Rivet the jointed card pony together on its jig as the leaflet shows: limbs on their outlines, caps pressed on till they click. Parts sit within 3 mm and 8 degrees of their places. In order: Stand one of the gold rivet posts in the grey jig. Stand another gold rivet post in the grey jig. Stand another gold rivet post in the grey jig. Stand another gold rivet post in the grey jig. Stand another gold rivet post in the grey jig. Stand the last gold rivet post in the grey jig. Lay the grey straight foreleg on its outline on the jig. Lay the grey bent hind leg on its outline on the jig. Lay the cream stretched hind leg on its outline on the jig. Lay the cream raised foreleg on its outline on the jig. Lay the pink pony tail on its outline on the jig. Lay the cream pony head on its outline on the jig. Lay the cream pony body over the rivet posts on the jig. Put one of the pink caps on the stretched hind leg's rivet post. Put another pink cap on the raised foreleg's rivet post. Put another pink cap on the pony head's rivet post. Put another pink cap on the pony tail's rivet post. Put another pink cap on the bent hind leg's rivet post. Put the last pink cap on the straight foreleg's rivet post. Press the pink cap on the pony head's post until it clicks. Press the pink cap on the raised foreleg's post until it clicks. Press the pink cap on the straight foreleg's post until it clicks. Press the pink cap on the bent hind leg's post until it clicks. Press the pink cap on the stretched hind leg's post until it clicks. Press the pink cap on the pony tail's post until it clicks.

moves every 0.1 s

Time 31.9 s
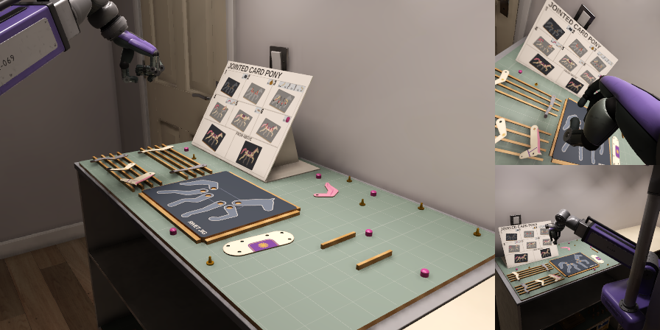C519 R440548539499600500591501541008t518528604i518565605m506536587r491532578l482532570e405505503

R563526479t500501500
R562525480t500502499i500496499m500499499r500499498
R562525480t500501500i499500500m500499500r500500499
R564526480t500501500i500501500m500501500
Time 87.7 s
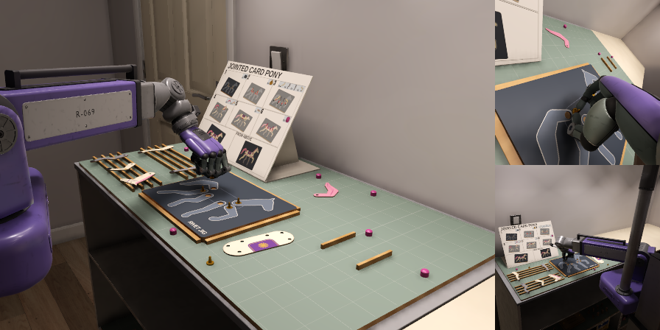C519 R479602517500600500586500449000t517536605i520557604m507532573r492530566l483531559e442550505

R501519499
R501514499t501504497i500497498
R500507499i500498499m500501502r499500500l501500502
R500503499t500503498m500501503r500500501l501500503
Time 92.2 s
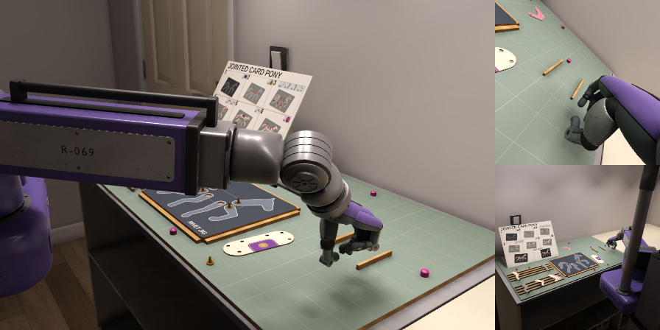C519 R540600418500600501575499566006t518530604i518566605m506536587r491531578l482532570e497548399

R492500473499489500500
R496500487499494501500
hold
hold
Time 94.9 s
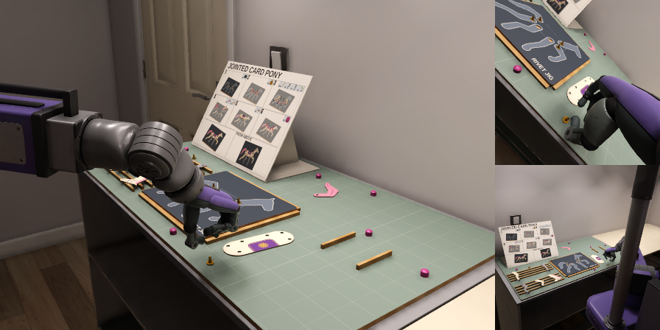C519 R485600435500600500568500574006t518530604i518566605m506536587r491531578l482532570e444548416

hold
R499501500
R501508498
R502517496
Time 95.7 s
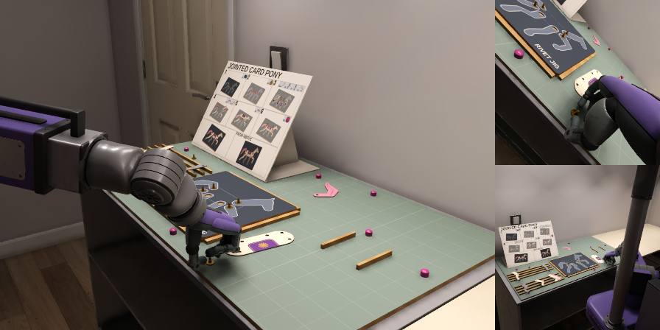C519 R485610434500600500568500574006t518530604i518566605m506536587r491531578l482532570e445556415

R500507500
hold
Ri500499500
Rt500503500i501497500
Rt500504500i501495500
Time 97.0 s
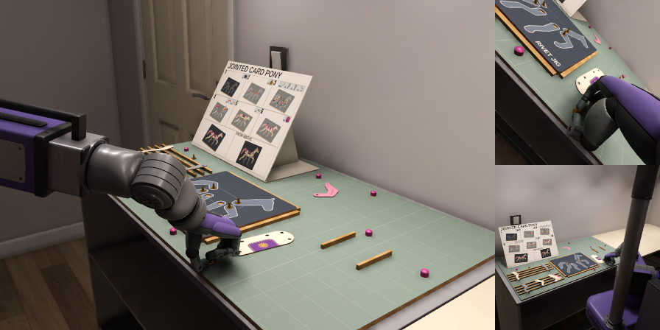C519 R485612434500600500568500574000t518535604i519557603m506535584r491531576l482531568e445557416

Rt500504498i501496498m500498496r500499496l502499496
R500498500m500498496r500499496l502500496
R500497500m500498496r500499496l501499496
Rt500503498m500499496r500499496l501500497
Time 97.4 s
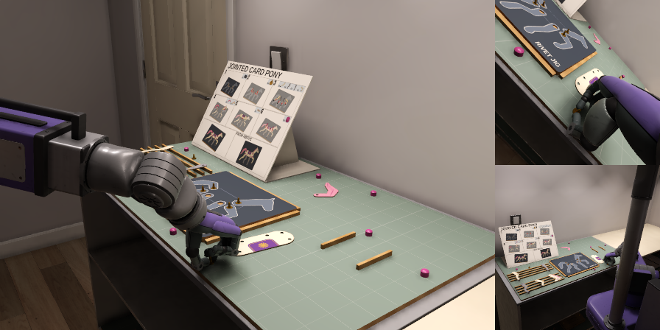C519 R485611434500600500568500574000t518536604i519558604m506533579r492529572l484530562e445557416

Rt500501498i500497498m500500497r500499496l500500498
Rr500500497l500501500
Rl500501502
R499498500
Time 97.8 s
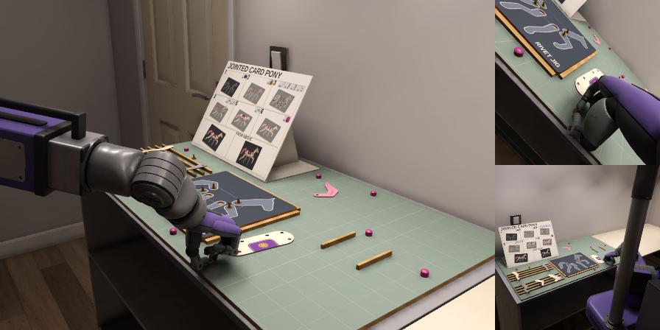C519 R485611434500600500568500574000t518536604i519558604m506533577r492529570l483531562e445557416

R499490500
R500481502
R500471512m500501501r500500499
R500469525
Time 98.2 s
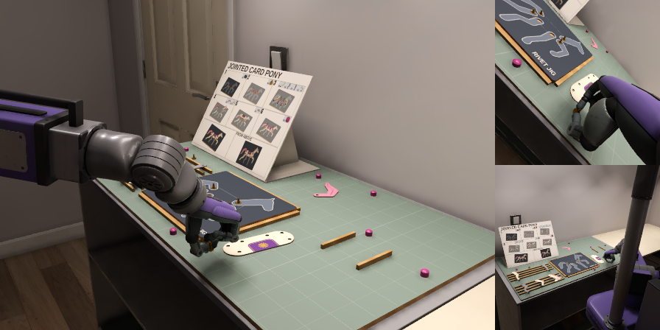C519 R485603436500600500568500574000t518536604i519558604m507533578r492529570l483531562e445552417

R500477544
R501489558
R501497566
R501499568
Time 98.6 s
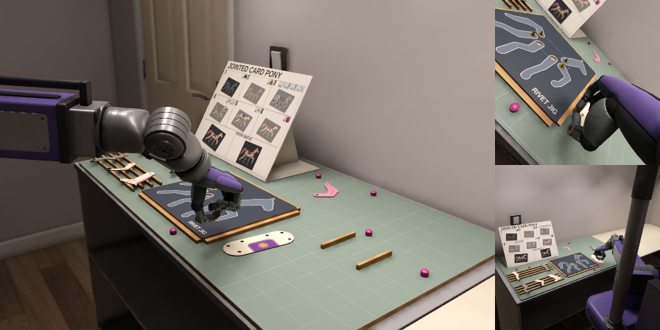C519 R486599458499600499568501574000t518536604i519558604m507534578r492529570l483531562e445547432

R501500569
R501501567t500502499i501496498
R501503564t500503499i501495498m500500499r500500498l501500500
R500504559t500503498m500499497r500500497l501500499
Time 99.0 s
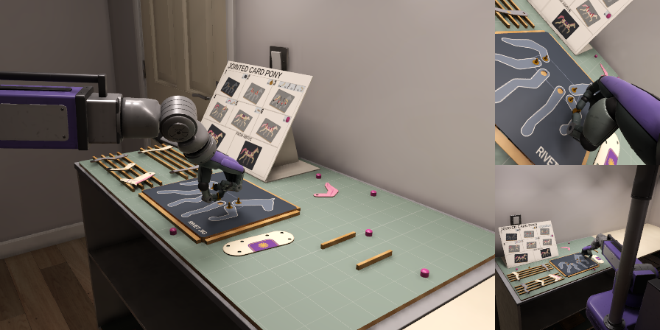C519 R486600482499600499568501574000t518536605i519557604m507534577r492529570l483531562e446547453

R500506547t500504497i501495497m500499497r500500496
R500506535m500499497l500500499
R500504520r500500496l500500499
Rt500503498
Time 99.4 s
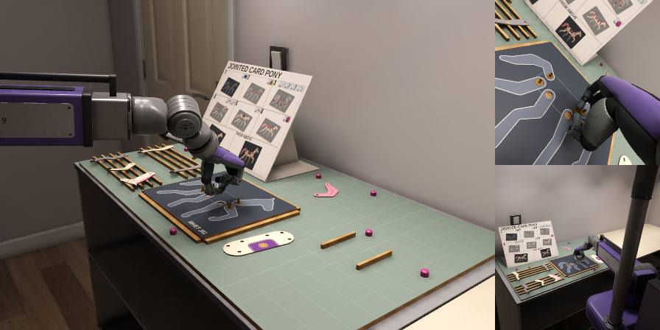C519 R486602495500600500568501574000t518536605i519557604m507533574r492529567l483531559e446549464

Rt499502498i500497498m500500501r500500499l501500501
Rm500501502r500500501l501500503
Rm500501503r499500502l501500504
Ri501496498
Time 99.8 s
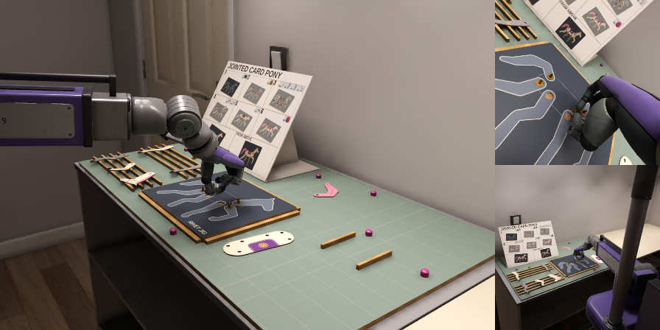C519 R486602495500600500568500574000t517536605i519558604m507533576r492529569l483531561e446549465

hold
R500499498
hold
hold
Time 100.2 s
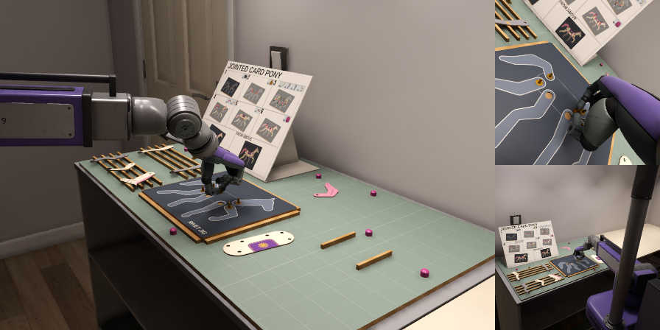C519 R486602494500600500568500574000t517536605i519558604m507533577r492529570l483531562e446549464

hold
R500508500
R500516500
R500519500
R499514500
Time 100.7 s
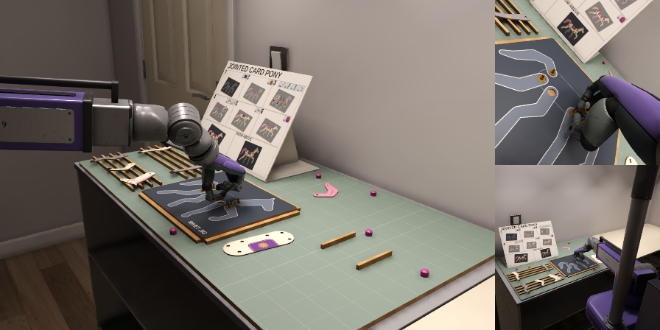C519 R486606495500600500568500574000t517536605i519558604m507533577r492529570l483531562e446553464

R499507499
hold
R500500499
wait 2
Rt500501499i500498499r500501500l500500501
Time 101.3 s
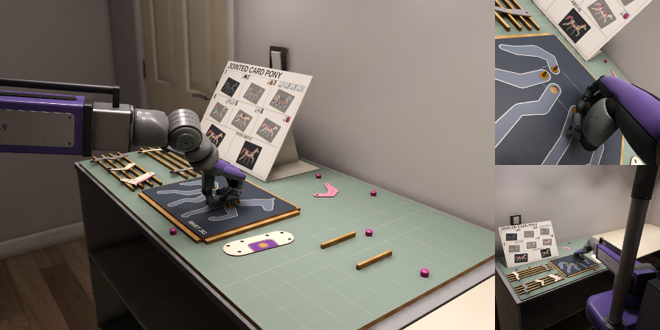C519 R486608495500600500568500574000t517536605i519558604m507533577r492529570l483531562e446555464

Rt501500500i500499500r500500499l500500499
Rt500499500i500501500r500500499l501500500
Rl501500500
Rt500498500i500502500r500500501l500500501
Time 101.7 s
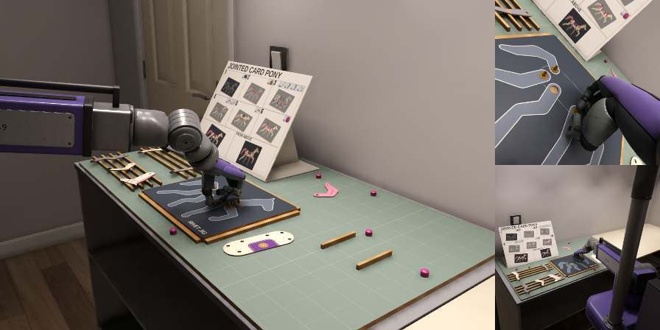C519 R486608495500600500568500574000t518535605i519558604m507533577r492530570l483531562e446555464

Rt500496500i499505501m500501503r500501503l500500502
Rt500495501i499506501m500502504l500500502
Rt500497500m500502505r500501503l500500502
Rt500499499i499503500r500501503l500500502
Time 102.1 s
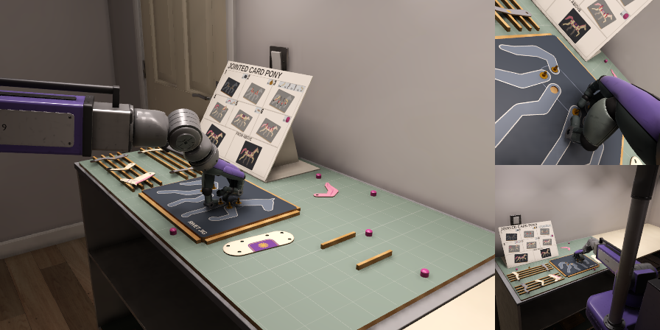C519 R486608495500600500568500574004t518531605i518563605m507535581r492530573l482531564e446555464

Ri499503500m500501503r500501505l500502507
R500498499m500501503
R500494499
R500489499i500500501
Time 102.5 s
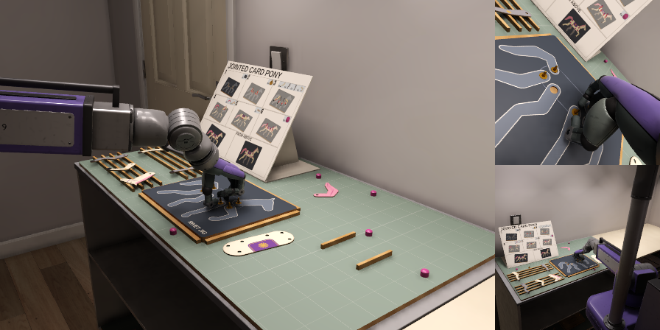C519 R486608495500600500568500574006t518531604i518566605m507536585r492532578l482532570e446554464

R499485500i500499500m499500502l500500501
R497483507500504500500
R494483519500511500500
R489486534500519500500
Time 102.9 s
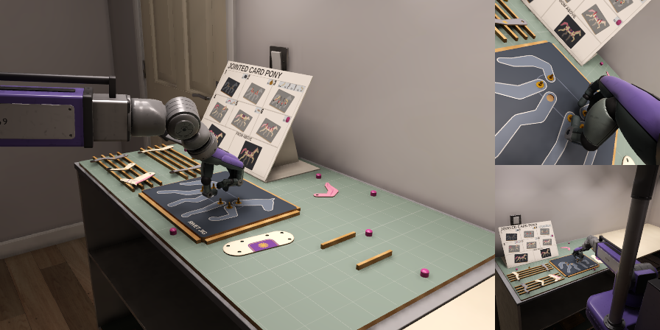C519 R485602497500600500572500570005t518531604i518565605m506536587r492532578l482532570e445550467

R485491547500525499500
R483495555500529499500
R482498560500532499500
R482499561500533500500
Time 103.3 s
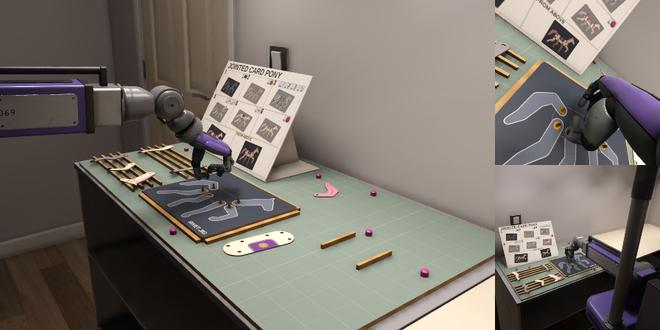C519 R480600516500600499591500541005t518531604i518565605m506536587r492532578l482532570e434548489

R482499561500533500500
R482499561501533500500
R482499561501534499500
R483499560500533499500
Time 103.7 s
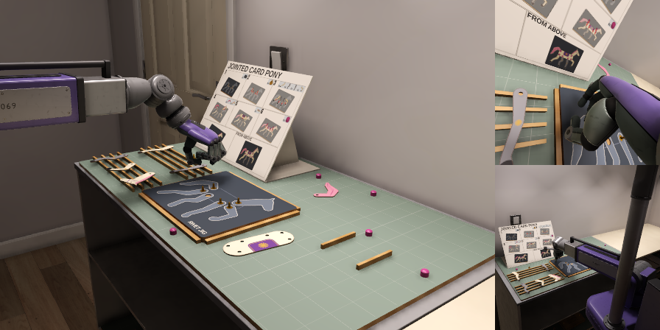C519 R473600540500600500600500499005t518531604i518565605m506536587r492532578l482532570e427548518

R483499560500533500500
R482499560500533500500
R482500560501533500500
R483501558501531500500
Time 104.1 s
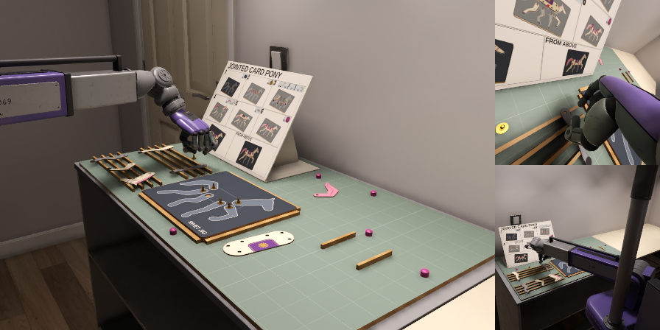C519 R466600562501600500590499457005t518531604i518565605m506536587r492532578l482532570e424549550

R484504556500530501500
R485506549500526501500
R488507538500521501500
R493506523501514500500
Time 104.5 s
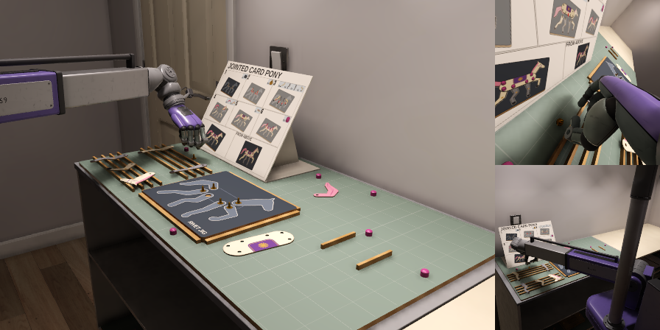C519 R460602582501600499570499429005t518531604i518565605m506536587r492532578l482532570e425551577

R496503511
hold
hold
hold
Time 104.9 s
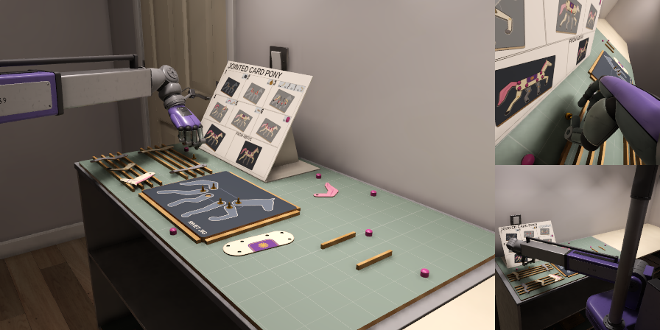C519 R459603585501600500566500425005t518531604i518565605m506536587r492532578l482532570e426551581

R500506497500500501500
R500513497
R500517497
R500515498
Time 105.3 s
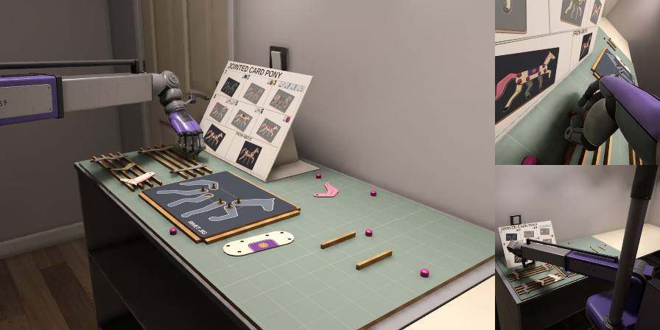C519 R459608584500600500566500425005t518531604i518565605m506536587r492532578l482532570e426555581

R500512498
R500509499
R500505499
R499501499
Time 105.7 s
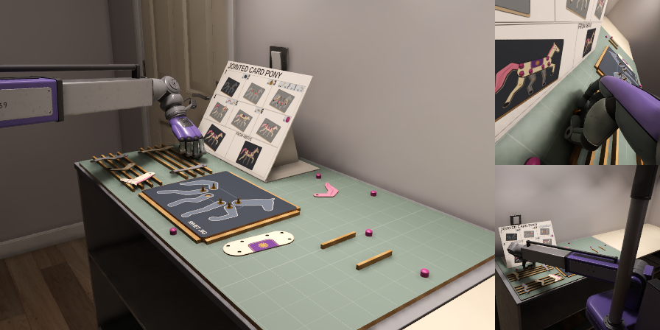C519 R459612584500600500566500425005t518531604i518565604m506536587r492532578l482532570e426558580

Rt500501500i500499500
Rt500505500i501496500
hold
Ri500496500
Ri500496500
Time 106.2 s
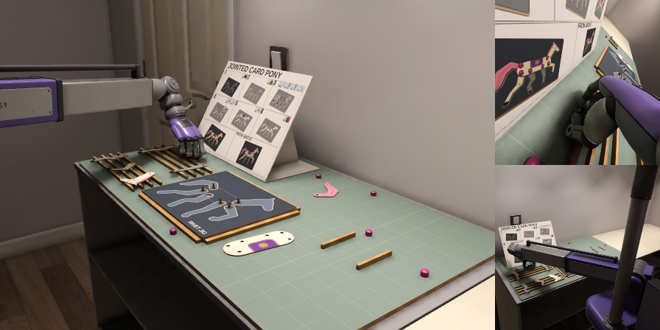C519 R459612584500600500566500425000t518535604i519562604m506536587r492532578l482532570e426559580

Rt500501500i500496499
Rt500502500i501496499
R500499499t500503500i500500501
Rt500499500i500499500
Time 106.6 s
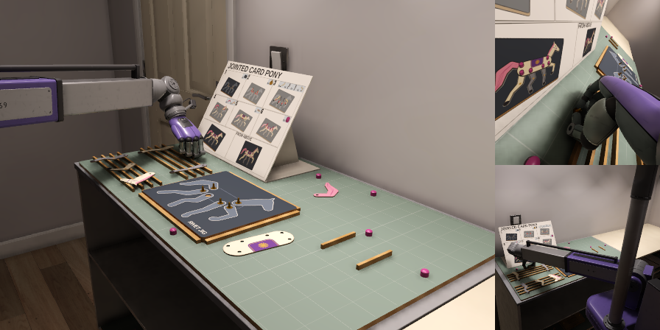C519 R459611584500600500566500425000t518537604i519559604m506536587r492532578l482532570e426558580

Rt500502498i500497498m501499497r500499497l501500498
Rm501498496r500499496l501499496
R500498499t501504498i501496498m500498496r500499496
R500496499m500498496r500499496l501499496
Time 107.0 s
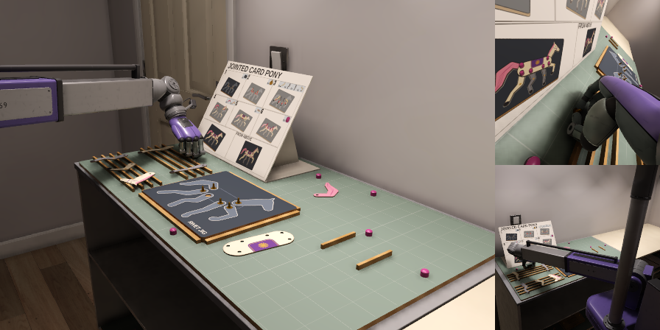C519 R459611584500600500566500425000t518536604i519558603m506534582r492531575l483531566e426558580

Rm500498496r500499496l501499496
Rt500504498m500499496r500499496l501500496
Rm500499496r500499496l501500497
Rm500499496r500499496l501500497
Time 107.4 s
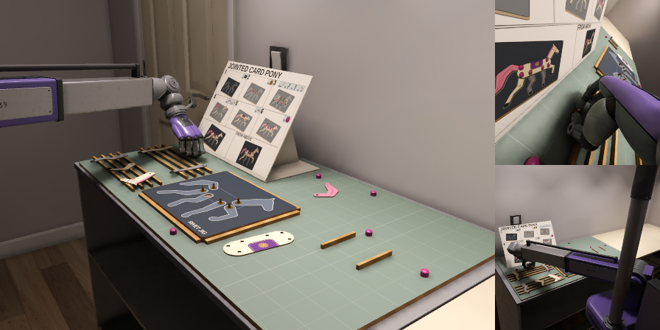C519 R459611584500600500566500425000t518536604i519558603m507533577r492529570l483531561e426558580

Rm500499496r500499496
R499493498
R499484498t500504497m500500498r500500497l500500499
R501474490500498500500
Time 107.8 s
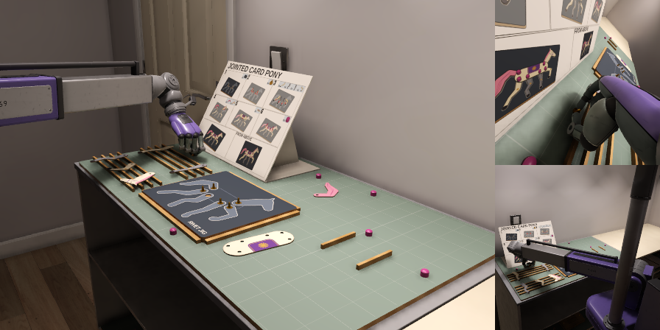C519 R459608584500600500566500425000t518536604i519558603m507532574r492529567l483531559e426556580

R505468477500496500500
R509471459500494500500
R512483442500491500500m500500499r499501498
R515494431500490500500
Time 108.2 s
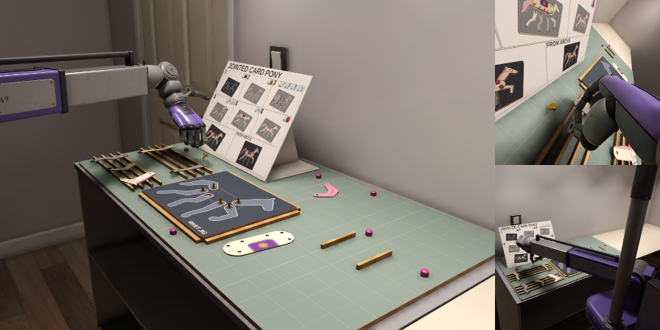C519 R463599568500600500572500431000t518539602i520555602m507532573r492529566l483531559e427548567

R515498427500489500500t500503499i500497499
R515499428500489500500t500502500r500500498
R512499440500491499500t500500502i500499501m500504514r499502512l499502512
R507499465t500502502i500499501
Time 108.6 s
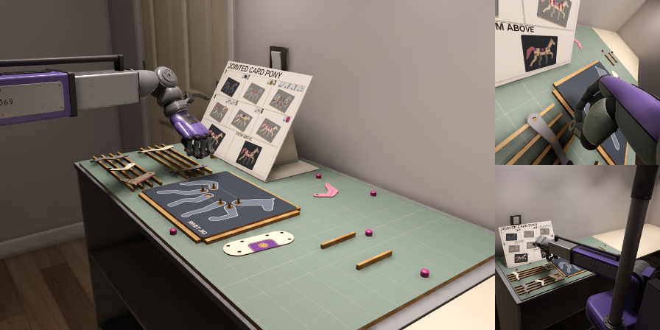C519 R468599544500600500581501441000t518541603i520554603m507534581r491530573l482531565e428547539

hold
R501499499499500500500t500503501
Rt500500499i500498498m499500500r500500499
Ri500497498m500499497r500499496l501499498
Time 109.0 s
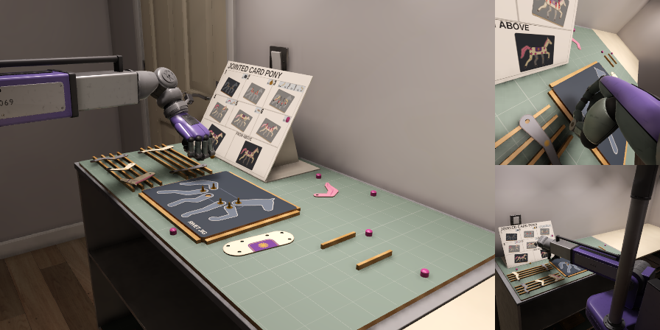C519 R469599543500600500581500441000t517541604i520554603m506536586r491531578l482532570e428548537

R499499498m500498496l501499496
R500499502l501500497
R501500510501501499500t500497501i499503500m500500499r500500499l501500500
R502501522503502498500t500492502i499509502m500501503r500500502l500501502
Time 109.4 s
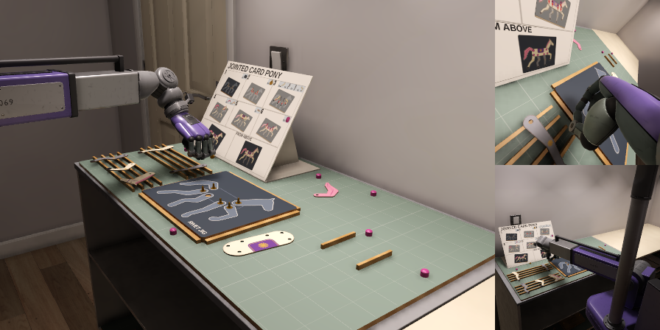C519 R469599545500600500580500441000t517539604i519555603m507535583r491531575l482532567e429548538

R502503535504503497500t500490500i498512502r500501503l500500504
R503504546505504496500t500492500m500501503l500501504
R504505554506504496500i499505501l500501502
R505505558506505495500
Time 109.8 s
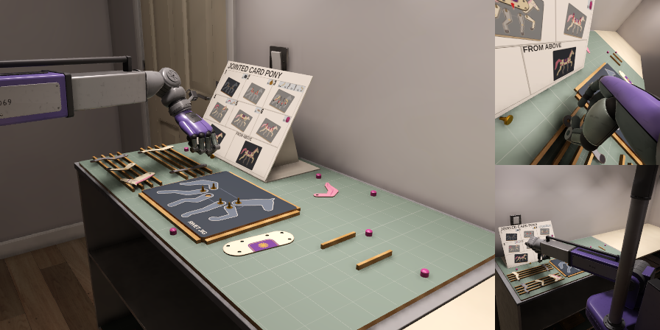C519 R471601563505600506577500437006t517530604i518565605m507536586r491532578l482532570e429550552

R504504556506505495500l500500501
R503504550506504496500
R503503539505503497500
R502502528504502498500
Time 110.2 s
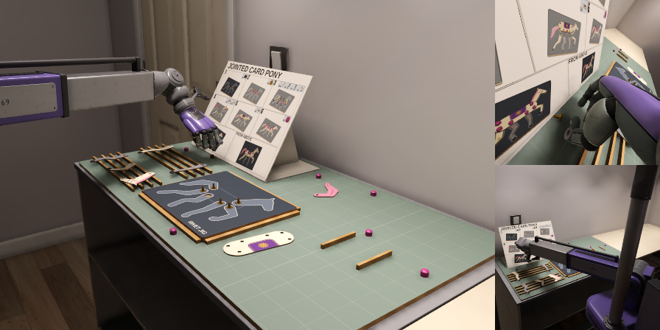C519 R472603581511599512574500433006t517530604i518566605m507536587r491532578l481532571e430552569

R501500514502501498500
hold
hold
hold
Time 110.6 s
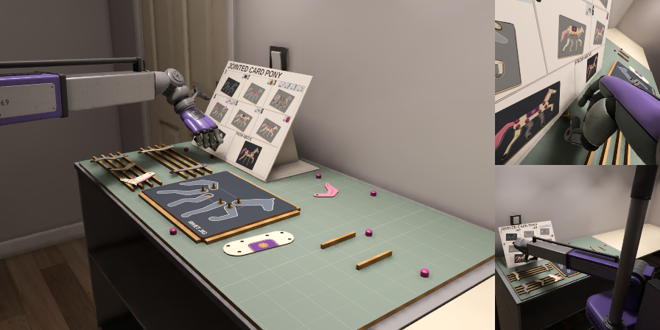C519 R472603584512598513573500432006t517530604i518566605m507536587r491532578l481532571e430553572

hold
R500504502t500498500i500502500
R501510504
R501515504
R500515502
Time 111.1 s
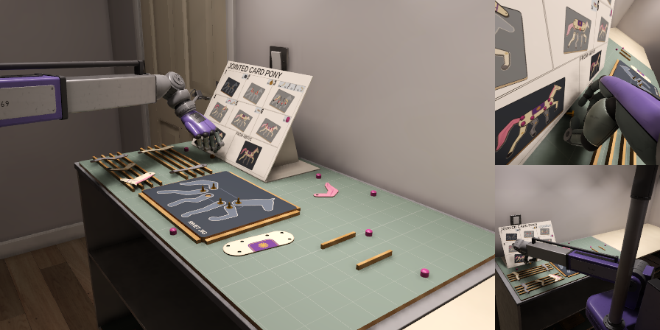C519 R473607585512598513573500432009t518528604i518568605m507536587r491532578l481532571e431555573

R499513500
R499510499
R500505498
hold
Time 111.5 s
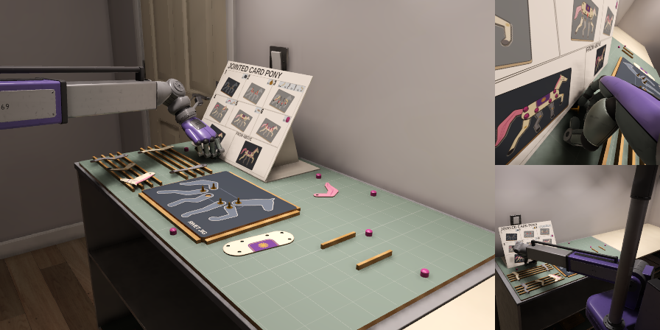C519 R473611586512598513573500432009t518528604i518568605m507536587r491532578l481532571e430559574

hold
Rt500502500i500499500
Rt500505500i500495500
hold
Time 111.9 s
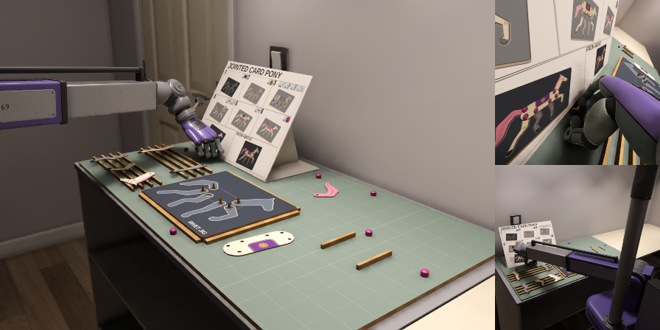C519 R473611585512598513573500432004t518531604i518565605m507536587r491532578l481532571e431559574

Ri501495500
Rt500502500i501495499
Ri501495499
Rt500502500i501495499
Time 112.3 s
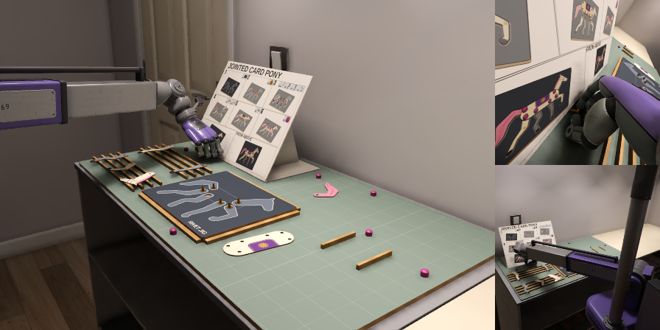C519 R473611585512598513573500432000t518533605i519559605m507536587r491532578l481532571e431559574

Rt500499499i500499499
Rt500502498i500497498m500500498r500499497l501500498
Rt501504497i501496497m500498496r500499496l502499496
Rm500498496r500499496
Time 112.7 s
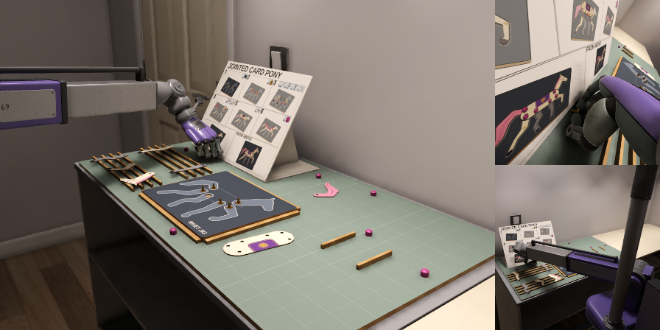C519 R473611585512598513574500432000t518535603i519558604m507535584r491531576l482531568e431559574

R498498498t500505498i501495497m500498496r500499496l502500496
R497496497m500498496r500499496l502500496
R496495497m500499496r500499496l501499496
R496494496m500499496r500499496l501499496
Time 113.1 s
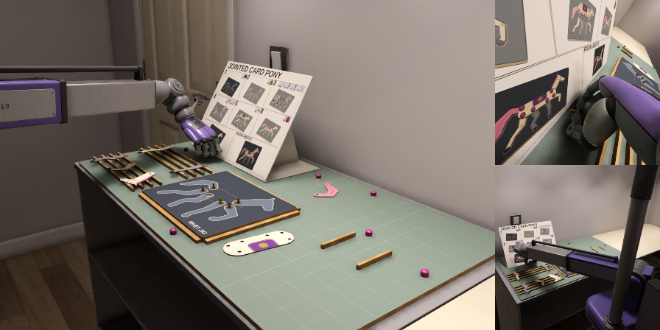C519 R472610585512598513574500432000t518536604i519558604m507533579r491530572l483531562e430559573

Rm500499496r500499496l500499496
Rm500499496r500499496
Ri501495498m500499496r500499496l500500498
Rm500500496r500500496
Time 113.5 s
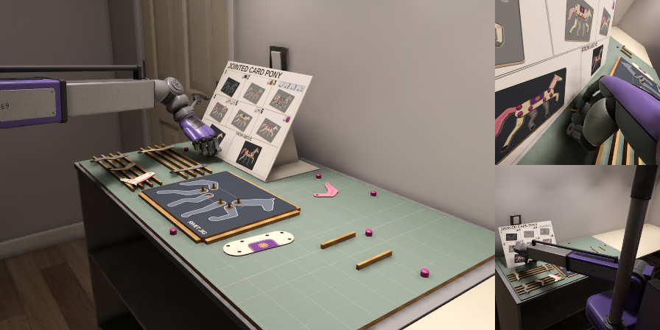C519 R471610584512598513574500432000t518536604i519559604m507532574r492528568l483530558e429558572

hold
R499494499m500500497r500500496l501501499
R499485498
R501475491500498500500
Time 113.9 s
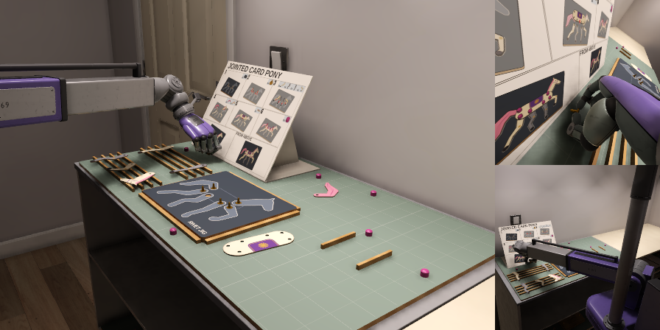C519 R471607584512598513574500432000t518536604i519559604m507532570r492528565l483531556e429556572

R504468480500495500500
R509471464500491500500
R513483448500487500500
R516494437500484500500
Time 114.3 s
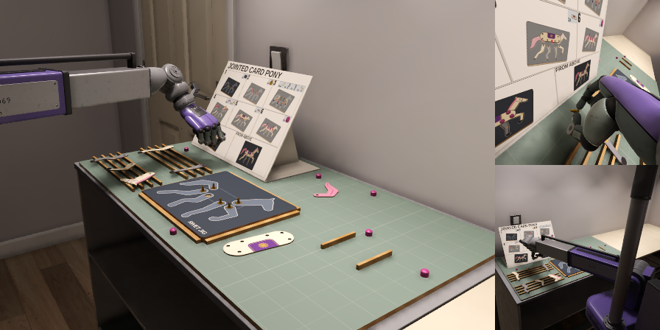C519 R475598570510599514582500442000t518536604i519559604m507532570r492528565l484531556e430548559

R517498432500483500500
R516498432500483500500
R516499432500483500500
R515502436500483499500
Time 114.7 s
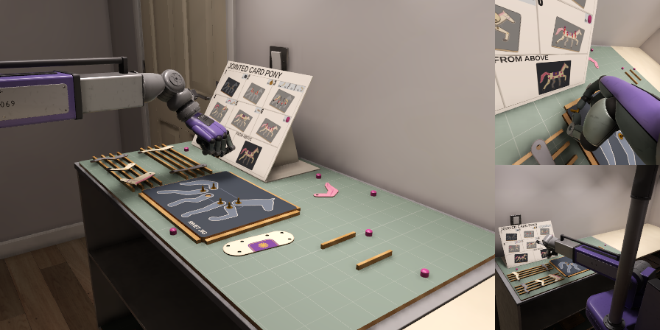C519 R481598546506599516593501462000t518536604i519559604m507532570r492528565l484531556e433548530

R514507442501485499500
R511513456500489499500
R507519472500494500500
R503520489
